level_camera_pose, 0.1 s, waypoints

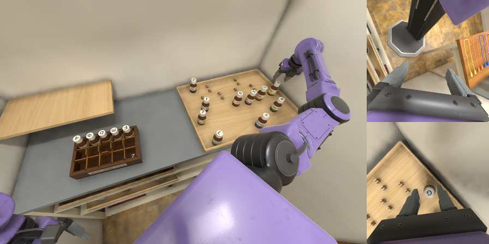R 530 518 653, 8 94 33, 97 0 -25, 46. L -275 475 -75, 35 86 -37, -18 -32 -93, 94. Base. Head -44 55. Camera 641, 0 82 57, 100 0 0
R633630413508594533597500475046 L431619231535586463482468407094 B500500500 E500500

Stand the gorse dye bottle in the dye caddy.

R633636413 L431619231534587464481468407094 E502500
